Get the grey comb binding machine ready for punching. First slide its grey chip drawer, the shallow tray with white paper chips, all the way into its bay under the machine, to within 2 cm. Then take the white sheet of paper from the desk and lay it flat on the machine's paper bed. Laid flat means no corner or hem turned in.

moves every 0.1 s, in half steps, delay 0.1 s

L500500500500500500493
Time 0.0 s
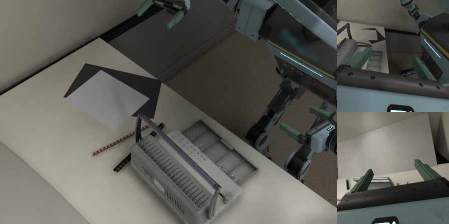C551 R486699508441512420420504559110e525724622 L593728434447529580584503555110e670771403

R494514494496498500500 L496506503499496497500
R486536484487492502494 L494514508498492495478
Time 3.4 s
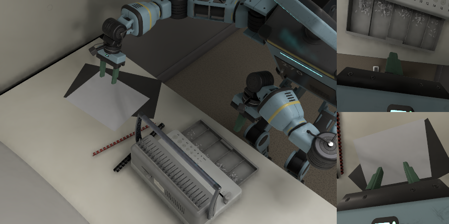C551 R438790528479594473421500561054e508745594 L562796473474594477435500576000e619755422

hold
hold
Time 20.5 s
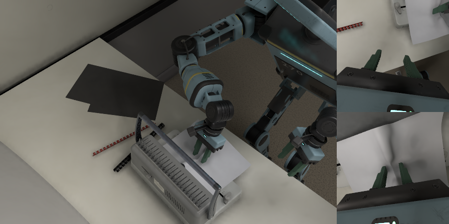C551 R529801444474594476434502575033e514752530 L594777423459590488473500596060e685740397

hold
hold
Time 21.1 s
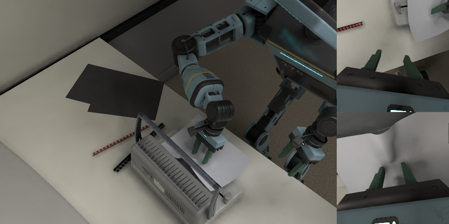C551 R529801444474593476434502575051e514752530 L594778423459590488473500596060e685740397

R500524500503500499508
hold
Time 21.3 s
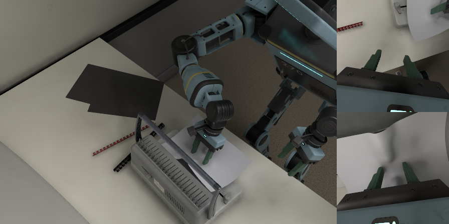C551 R529801444474593476435502576056e514752530 L594778423459590488473500596060e685740397

R502522501
hold
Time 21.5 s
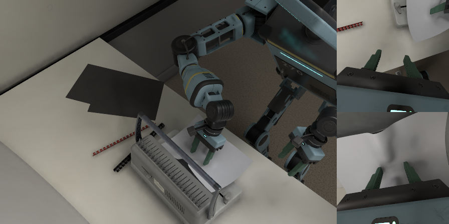C551 R529801444474593476435502576057e514752530 L594778423459590488473500596060e685740397

hold
hold
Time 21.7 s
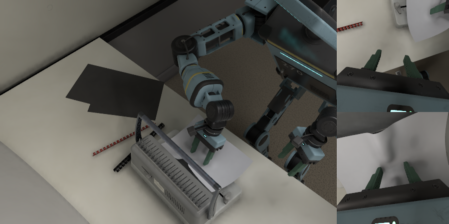C551 R529801444474593476435502576057e514752530 L594778423459590488473500596060e685740397

hold
hold
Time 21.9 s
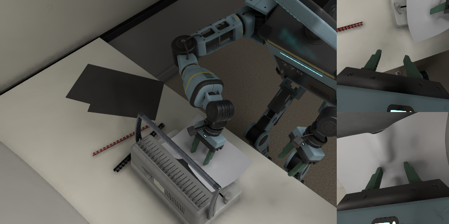C551 R529801444474593476435502576057e514752530 L594777423459590488473500596060e685740397

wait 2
R502498501
R500472500
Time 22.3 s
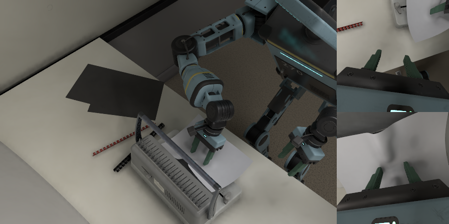C551 R529801444474593476435502576057e514752530 L594777423459590488473500596060e685740397

R499442497
R502424501e497456496
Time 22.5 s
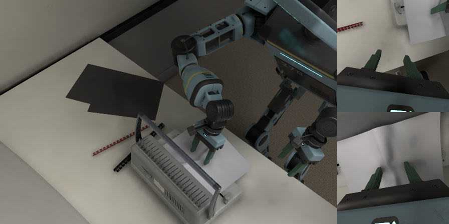C551 R529797444475594477435501576059e514749529 L594778423459590488473500596060e685740397

R500422504
R492428511
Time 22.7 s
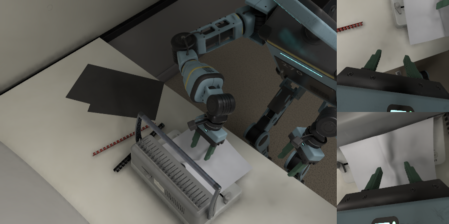C551 R529788444474594476434501575059e513744529 L594777423459590488473500596060e685740397

R480446534500494500500
R467460562498486499503
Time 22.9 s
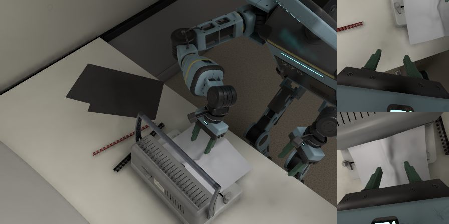C551 R528783445474594477434501575059e513742530 L594778423459590488473500596060e685740397

R459480582497482501500
R454492591497482501504
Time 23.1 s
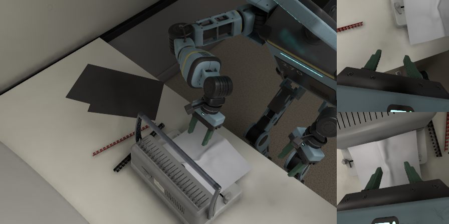C551 R524777454476593474429501571062e508740543 L594778423459590488473500596060e685740397

R452500595499482502500
R452498595497482501500e484500616
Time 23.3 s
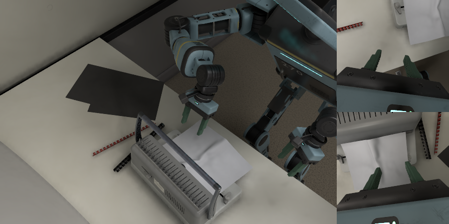C551 R520777462476593472426501567064e506741549 L594778423459590488473500596060e685740397

R453500593497480501500e493498621
R452500595497480501504
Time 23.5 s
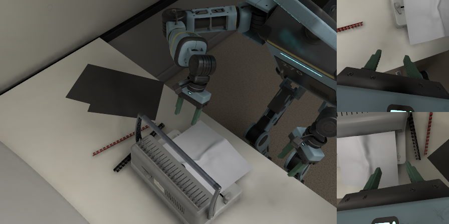C551 R514777472477592469421501562064e504741562 L594778423459590488473500596060e685740397

R454500596497482501500
R455498594497482501500
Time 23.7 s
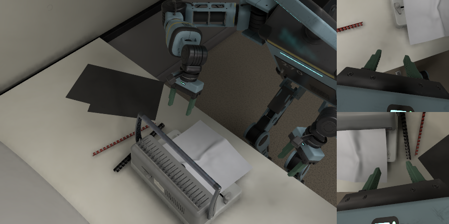C551 R507777485480592466416501554068e505742582 L594778423459590488473500596060e685740397

R455498589499482502500
R460498580499484502500
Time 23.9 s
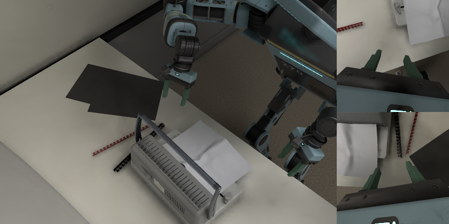C551 R502776495481591464412501548068e508741594 L594778423459590488473500596060e685740397

R472498557497488501500
R481500535497492501503
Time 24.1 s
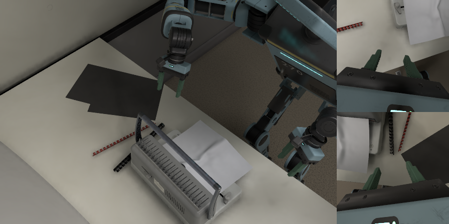C551 R499776501482591463410500544068e510741599 L594778423459590488473500596060e685740397

R492500516
hold
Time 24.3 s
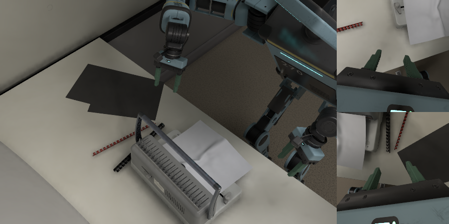C551 R496776506483590461409500541071e512741604 L594778423459590488473500596060e685740397

hold
hold
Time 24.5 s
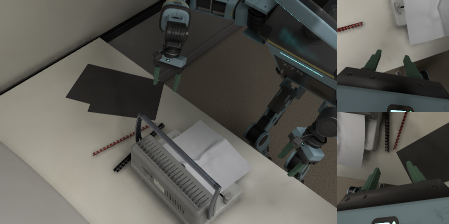C551 R496776506483590461409500541071e512741605 L594778423459590488473500596060e685740397

hold
hold
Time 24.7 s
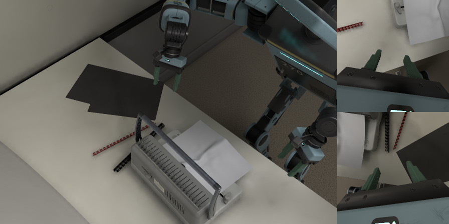C551 R496776506483590461409500541071e512741604 L594778423459590488473500596060e685740397

hold
hold
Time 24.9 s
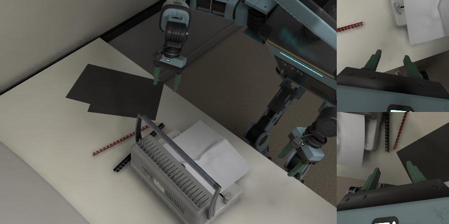C551 R496776506483590461409500541071e512741604 L594778423459590488473500596060e685740397

hold
hold
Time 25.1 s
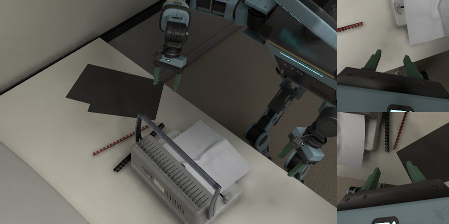C551 R496776506483590461409500541071e512741604 L594778423459590488473500596060e685740397

done
